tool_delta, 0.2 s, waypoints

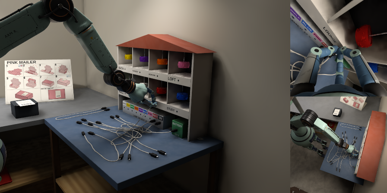R 46 325 1181, 69 56 46, 71 -42 -57, 0, tips 0 -10 144, -2 -1 140, -6 9 144. Base. Camera 454, 0 24 97, 100 -1 0

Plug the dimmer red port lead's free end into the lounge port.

R499501502505502496506t500499503i509505506m493498503
